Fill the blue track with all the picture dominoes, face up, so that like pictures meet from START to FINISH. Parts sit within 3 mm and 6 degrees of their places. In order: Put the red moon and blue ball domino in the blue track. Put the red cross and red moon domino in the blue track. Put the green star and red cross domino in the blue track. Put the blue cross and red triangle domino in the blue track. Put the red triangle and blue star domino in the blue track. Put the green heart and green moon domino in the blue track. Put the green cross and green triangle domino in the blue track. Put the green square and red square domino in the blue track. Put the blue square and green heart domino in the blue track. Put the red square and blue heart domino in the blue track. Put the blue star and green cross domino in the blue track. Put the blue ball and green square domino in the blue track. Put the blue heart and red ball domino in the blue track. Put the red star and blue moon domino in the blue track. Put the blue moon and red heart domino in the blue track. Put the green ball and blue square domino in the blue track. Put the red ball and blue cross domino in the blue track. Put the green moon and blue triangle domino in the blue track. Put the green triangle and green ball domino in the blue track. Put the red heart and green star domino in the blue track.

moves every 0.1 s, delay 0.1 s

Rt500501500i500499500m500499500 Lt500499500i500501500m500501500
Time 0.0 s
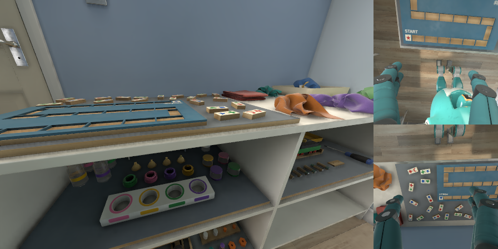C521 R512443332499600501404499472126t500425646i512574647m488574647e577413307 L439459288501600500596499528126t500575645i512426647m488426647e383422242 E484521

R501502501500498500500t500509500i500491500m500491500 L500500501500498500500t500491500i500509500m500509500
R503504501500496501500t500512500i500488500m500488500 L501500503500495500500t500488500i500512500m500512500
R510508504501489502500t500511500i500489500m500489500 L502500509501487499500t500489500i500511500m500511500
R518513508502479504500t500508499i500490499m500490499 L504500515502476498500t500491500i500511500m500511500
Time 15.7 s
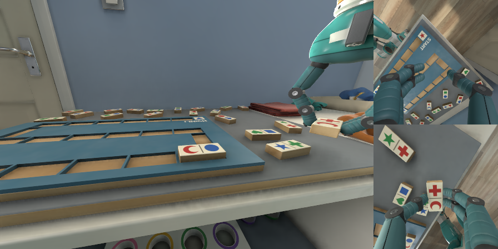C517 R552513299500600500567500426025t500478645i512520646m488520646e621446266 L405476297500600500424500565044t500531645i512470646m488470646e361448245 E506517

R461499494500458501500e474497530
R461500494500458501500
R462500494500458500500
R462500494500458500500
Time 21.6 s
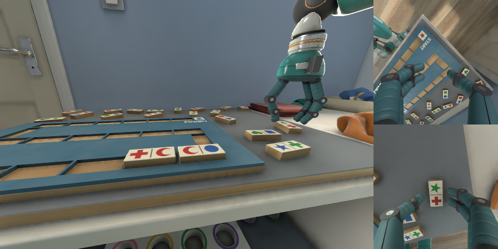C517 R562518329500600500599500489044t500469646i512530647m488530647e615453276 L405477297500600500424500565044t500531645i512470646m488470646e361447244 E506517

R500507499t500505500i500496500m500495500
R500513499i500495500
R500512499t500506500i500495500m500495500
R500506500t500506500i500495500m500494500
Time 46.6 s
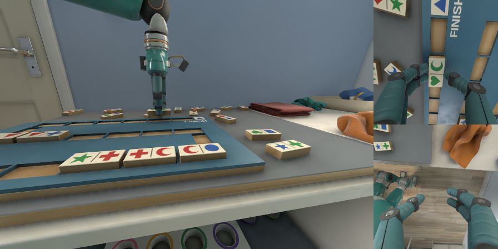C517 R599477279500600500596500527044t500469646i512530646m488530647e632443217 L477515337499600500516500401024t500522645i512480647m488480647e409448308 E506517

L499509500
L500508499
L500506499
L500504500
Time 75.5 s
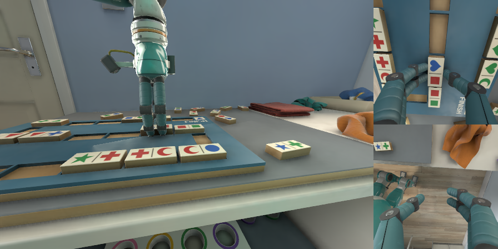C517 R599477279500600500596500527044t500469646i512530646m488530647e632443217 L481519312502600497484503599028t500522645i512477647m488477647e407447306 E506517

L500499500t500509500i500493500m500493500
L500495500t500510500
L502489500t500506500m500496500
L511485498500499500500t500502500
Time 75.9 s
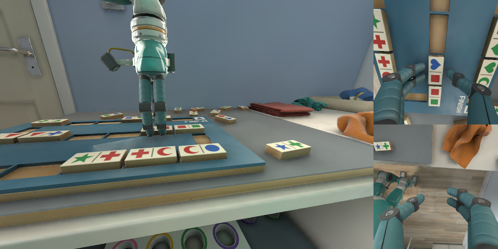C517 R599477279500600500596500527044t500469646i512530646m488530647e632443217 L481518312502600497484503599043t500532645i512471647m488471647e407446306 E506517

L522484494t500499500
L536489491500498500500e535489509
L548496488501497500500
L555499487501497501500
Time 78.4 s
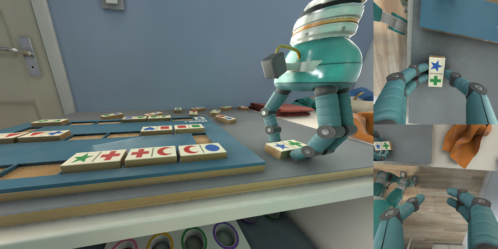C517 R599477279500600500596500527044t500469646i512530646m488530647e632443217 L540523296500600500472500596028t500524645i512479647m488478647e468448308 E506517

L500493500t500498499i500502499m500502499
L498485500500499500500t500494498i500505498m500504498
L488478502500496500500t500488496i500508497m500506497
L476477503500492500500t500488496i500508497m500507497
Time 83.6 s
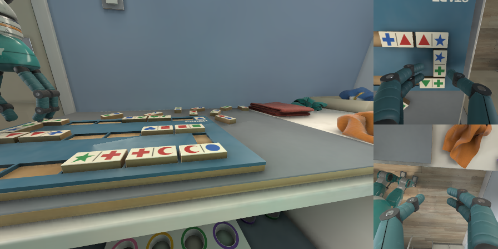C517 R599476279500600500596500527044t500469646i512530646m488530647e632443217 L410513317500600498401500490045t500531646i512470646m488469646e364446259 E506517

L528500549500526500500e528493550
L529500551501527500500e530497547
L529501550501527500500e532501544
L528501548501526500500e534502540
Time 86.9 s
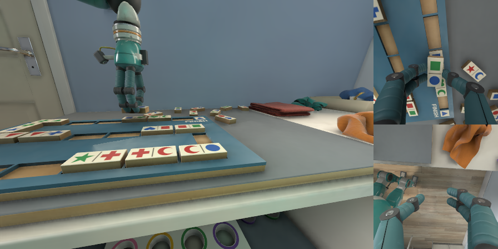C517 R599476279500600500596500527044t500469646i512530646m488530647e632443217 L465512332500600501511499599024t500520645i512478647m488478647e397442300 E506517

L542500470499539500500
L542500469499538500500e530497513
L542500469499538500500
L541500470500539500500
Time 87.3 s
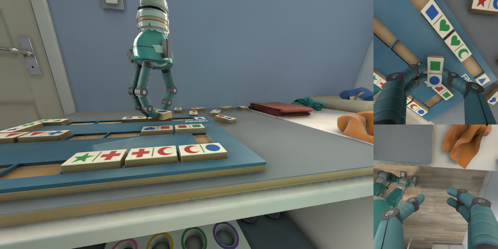C517 R599477279500600500596500527044t500469646i512530646m488530647e632443217 L482512318500600500564500577024t500520645i512478647m488478647e410442306 E506517

L541501470500538499500
L536503474499533499500
L529505479499527500500
L517506487500517500500
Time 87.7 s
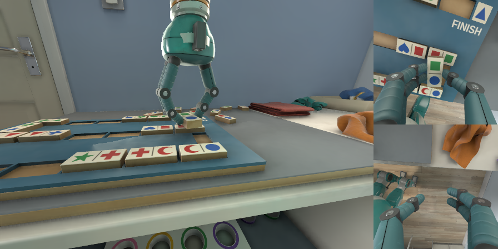C517 R599476279500600500596500527044t500469646i512530646m488530647e632443217 L499513306500600500595500532024t500520645i512478647m488478647e425443311 E506517

L508505494500508499500
L502503499
hold
L500500500
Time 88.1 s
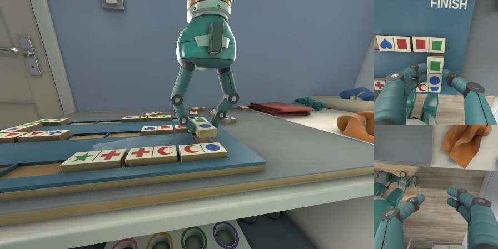C517 R599476279500600500596500527044t500469646i512530646m488530647e632443217 L504515302500600500599500516024t500520645i512478647m488478647e431445312 E506517

hold
L500501500
L501504500500500501500e504498500
L502508500
L502509499500500501500
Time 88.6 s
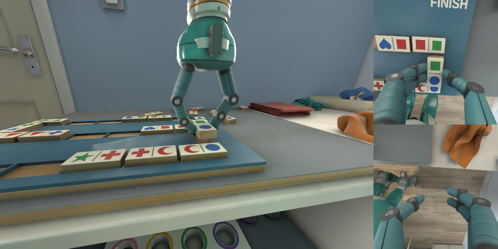C517 R599476279500600500596500527044t500469646i512530646m488530647e632443217 L504515302500600500599500516024t500520645i512478647m488478647e431445312 E506517

L501509499
L500506500
L500504501
hold
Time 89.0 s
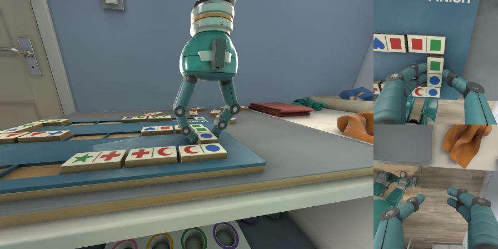C517 R599477279500600500596500527044t500469646i512530646m488530647e632443217 L505519302499600500599501516024t500520645i512478647m488478647e433447313 E506517

hold
Lt500492498i500508498m500507498
L499500500t500497499i500503499m500503499
Lt500501500i500499500m500499500
Lt500502500i500498500m500498500
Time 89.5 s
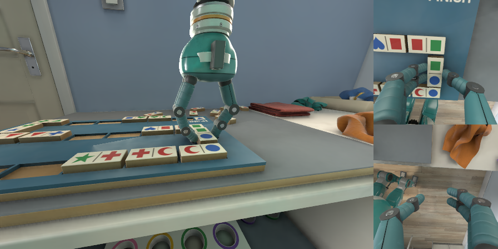C517 R599477279500600500596500527044t500469646i512530646m488530647e632443217 L505519302499600500599501516025t500520646i512477647m488477647e432447313 E506517

Lt500503500i500497500m500497500
L500499500t500504500i500496500m500496500
L501495500t500511500i500492500m500492500
L502489502i500495500m500495500
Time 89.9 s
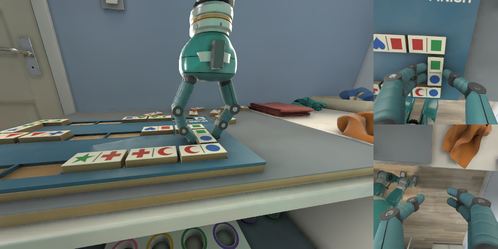C517 R599477279500600500596500527044t500469646i512530646m488530647e632443217 L505519302499600500599501516032t500524646i512474647m488474647e432447313 E506517

L505485510500497500500t500506500
L510484520500495500500
L518489534500492500500
L523496545500489500500
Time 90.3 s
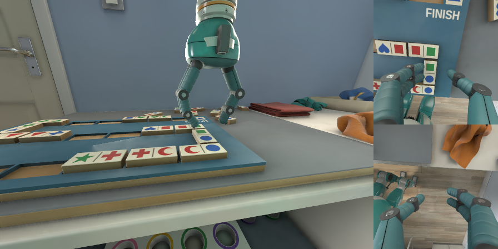C517 R599477279500600500596500527044t500469646i512530646m488530647e632443217 L508513308499600500598501521044t500531646i512470647m488470647e434445313 E506517

L526500550500488500500
L527500552501488500500
L527500552502487500500
L525501550502488500500
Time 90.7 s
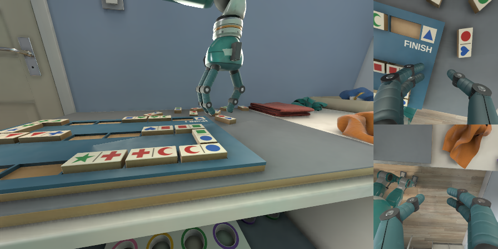C517 R599477279500600500596500527044t500469646i512530646m488530647e632443217 L520512330499600499592501538044t500531646i512470647m488470647e445448313 E506517

L521506541501490499500
L515511530501493499500
L508514517501496500500
L503513507
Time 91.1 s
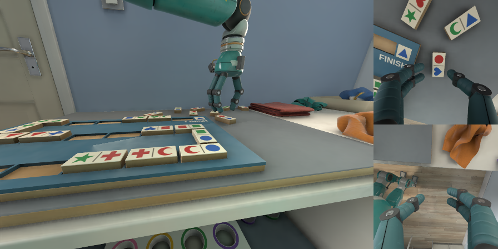C517 R599477279500600500596500527044t500469646i512530646m488530647e632443217 L528516346500600499586501551044t500531646i512470647m488470647e462454311 E506517

L501508501
hold
hold
hold
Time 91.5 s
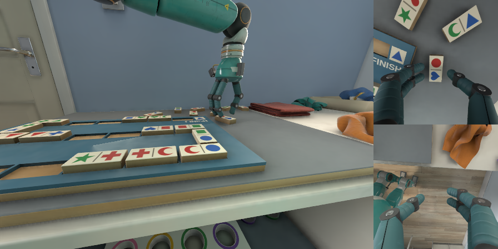C517 R599477279500600500596500527044t500469646i512530646m488530647e632443217 L528518346500600500586500551044t500531646i512470647m488470647e462455311 E506517

L501507500t500495500i500505500m500505500
L501513500501499500500
L501512500t500495500i500505500m500505500
L500506500t500494500i500505500m500505500
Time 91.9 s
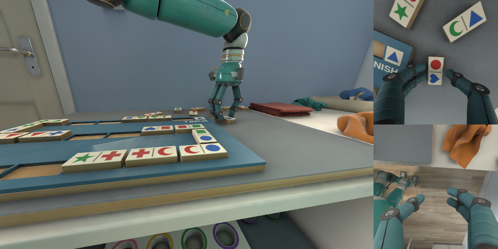C517 R599477279500600500596500527044t500469646i512530646m488530647e632443217 L528522346500600500586500551037t500527646i512473647m488473647e462457312 E506517

L500503499t500495500i500505500m500505500
Lt500494500i500505500m500505500
Lt500494500i500505500m500505500
L500499500t500499500i500501500m500501500
L500493500t500495498i500504499m500504499
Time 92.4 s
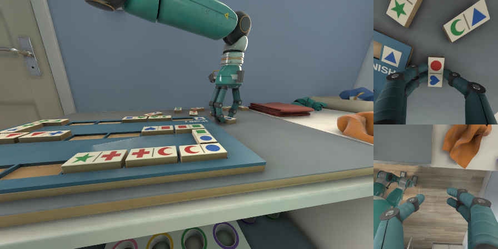C517 R599477279500600500596500527044t500469646i512530646m488530647e632443217 L528523346500600501586500552027t500522646i512478647m488478647e462457312 E506517

L498485499500499500500t500491496i500507497m500507497
L490478495500494500500t500488495i500509497m500509497e486481501
L479477488500489499500t500489496
L464483479500481499500
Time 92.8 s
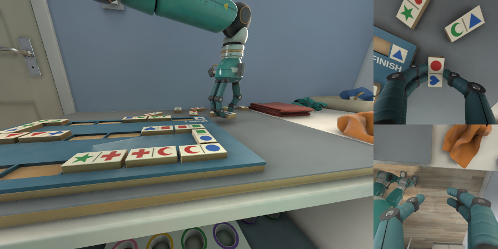C517 R599477279500600500596500527044t500469646i512530646m488530647e632443216 L525516344500600501583500556025t500521645i512479647m488479646e456451312 E506517

L451492472499474500500
L444497468499470500500i500509497
L442499466499469500500
L442500465499468500500
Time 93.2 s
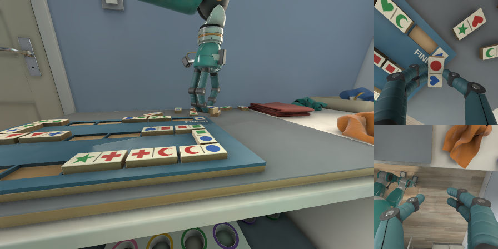C517 R599477279500600500596500527044t500469646i512530646m488530647e632443216 L508512334500600501560499580025t500521645i512479646m488479646e436445313 E506517

L441501466499468500500e442487483
L441500466499468500500
L443500466499469501500
L450502470499473501500
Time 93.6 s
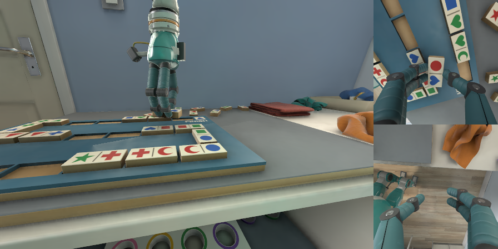C517 R599477279500600500596500527044t500469646i512530646m488530647e632443217 L482512319500600500518500598024t500521645i512479646m488479646e410440306 E506517

L459505476499478501500
L475507486500486500500
L489506494500494500500
L497503499499498501500
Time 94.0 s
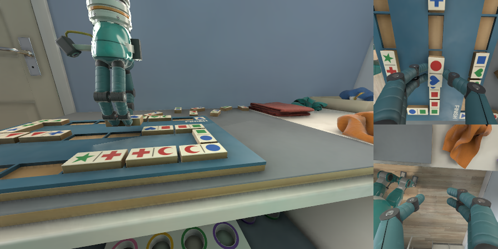C517 R599476279500600500596500527044t500469646i512530646m488530647e632443217 L465514309500600500485500599024t500521645i512479646m488479646e393440296 E506517

L499501500
hold
hold
L501504501
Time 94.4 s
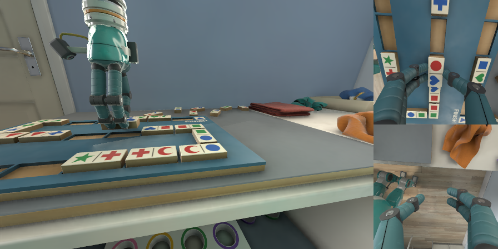C517 R599477279500600500596500527044t500469646i512530646m488530647e632443217 L464515309499600499484500599024t500521645i512479646m488479646e393440296 E506517

L501508501499500500500
L500510501
L500509501e500500501
L500506500
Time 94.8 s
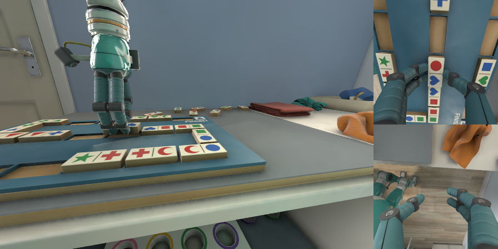C517 R599477279500600500596500527044t500469646i512530646m488530647e632443217 L464518309499600498484501599024t500521645i512479646m488479646e393442297 E506517

L500503500
L500502500
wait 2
Lt500495499i500504499m500505499
L500500500t500501500i500501500m500501500
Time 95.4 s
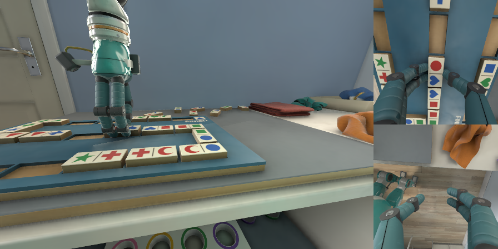C517 R599476279500600500596500527044t500469646i512530646m488530647e632443217 L464519309499600499484501599024t500521645i512479646m488479646e394441297 E506517

Lt500502500i500499500m500498500
Lt500503500i500497500m500497500
Lt500503500i500496500m500496500
L500499500t500508500i500492500m500492500
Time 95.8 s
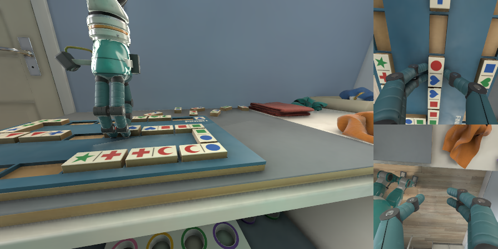C517 R599476279500600500596500527044t500469646i512530646m488530647e632443217 L464519309499600499484501599030t500524645i512476647m488477647e394441297 E506517

L500495500t500509500i500494500
L500489503500499500500t500506500m500495500
L501484512500495500500t500502500i500498500
L501484523500490500500
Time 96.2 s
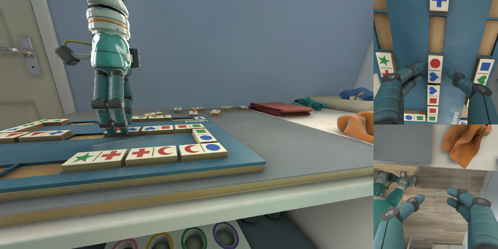C517 R599476279500600500596500527044t500469646i512530646m488530647e632443217 L464516310499600499482501598044t500532645i512471647m488470647e393441297 E506517

L502490539500484500500
L502496552501479500500
L503500558501476500500e520501513
L503500560501475500500
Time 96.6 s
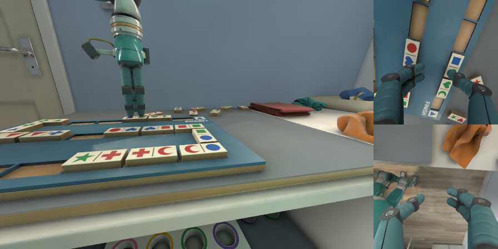C517 R599476279500600500596500527044t500469646i512530646m488530647e632443217 L465512328500600498458501591044t500531646i512470647m488470647e397441299 E506517

L503500560502475500500
L502502557502475501500
L502506547502480501500
L502511534502486500500
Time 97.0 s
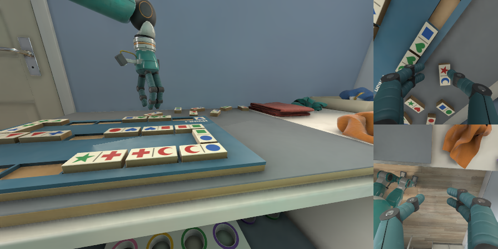C517 R599477279500600500596500527044t500469646i512530646m488530647e632443217 L467513353500600499428500569044t500531646i512470647m488470647e408443306 E506517

L501513518501492500500
L500512507
L500508501
hold
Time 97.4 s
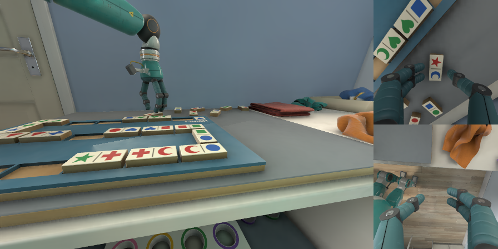C517 R599477279500600500596500527044t500469646i512530646m488530647e632443217 L467518360500600499421500562044t500531646i512470647m488470647e414447309 E506517

L500500500
hold
R500500500500501500500 L500501500t500496500i500504500m500504500
R500500500500503500500 L500506500t500495500i500505500m500505500
R500500500500507500500 L500511500t500495500i500505500m500505500
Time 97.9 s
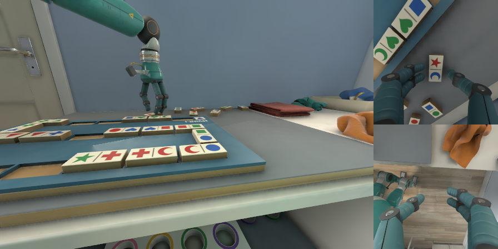C517 R599477279500600500596500526044t500469646i512530646m488530647e632443217 L467519360500600500421500562041t500530646i512472647m488471647e414447309 E506517

R500500500500517500500 L500511500t500495500i500505500m500505500
R500500500500527500500 L500507500t500495500i500505500m500505500
R500500500500534500500e501503501 L500503500t500495500i500505500m500505500
R500500500500537500500 L500501500t500495500i500505500m500505500
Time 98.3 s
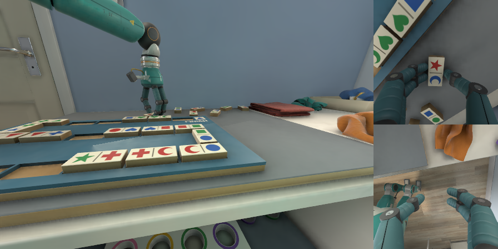C517 R599477279500600500600500497044t500469646i512530646m488530647e632443216 L467522360500600500421500562029t500524645i512477647m488477647e414449310 E506517

R500500500500538499500 Lt500499500i500502500m500505500
R500500500499539499500 L500499500t500496499i500503499m500503499
R500500500500539500500 L500492500t500492497i500506498m500505498
R500500500500538500500 L500484500t500488496i500508497m500507497
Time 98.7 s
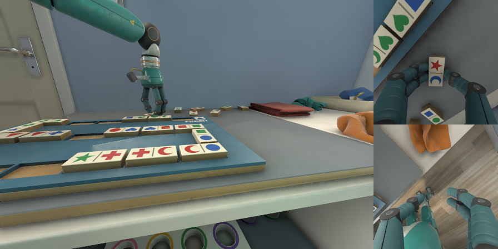C517 R599477279500600500582500443044t500469646i512530646m488530647e632443217 L467522360500600500421500562026t500523646i512479647m488479647e414449310 E506517

R500500500500536499500 L500475500
R500500500500532499500 L500471500t500489496i500509497m500508497e501484496
R500500500500522500500 L500477500m500508498
R500500500500511500500 L500486500
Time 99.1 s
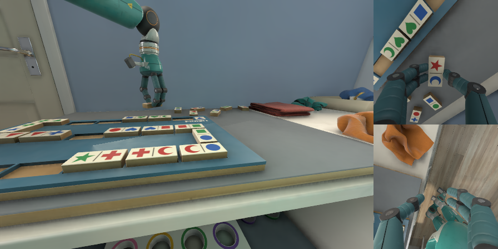C517 R599476279500600500545500411044t500469646i512530646m488530647e632442216 L467511360500600500421500562025t500521645i512480646m488480646e414445309 E506517

R500500500500504500500 L500493501500499500500
hold
L500500500500500500500
R500500500500500500500
B500500501
B500499508
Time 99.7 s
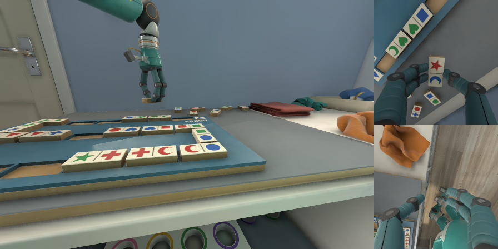C517 R599476279500600500540500408044t500469646i512530646m488530647e632442216 L467509360500600500421500561025t500521645i512480646m488479647e414443308 E506517

B500496520
B500494535
B500492548
B500490559
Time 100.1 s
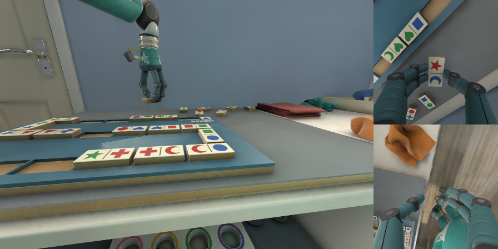C517 R602479277500600500541500409044t500469646i512530646m488530647e635445214 L469511357500600500421500561025t500521645i512480646m488479647e416445304 E506517

B500488568
B500487573
B501487574
B501488572
